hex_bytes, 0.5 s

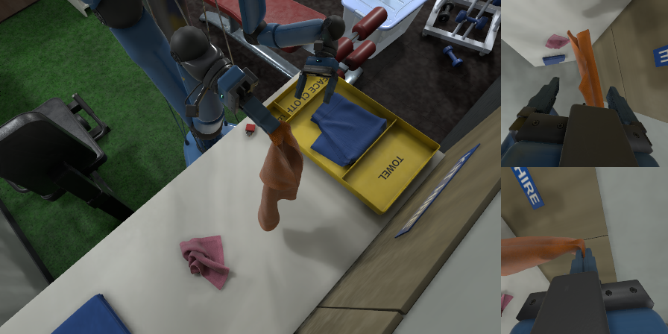R 19 515 316, 70 28 -66, 10 -95 -29, 5. L 164 822 608, -30 43 -85, 79 -39 -48, 92. Base. Camera 1206, -4 91 41, 100 4 0

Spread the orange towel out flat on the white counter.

800800800800800800FFF800800800800800800056800800800
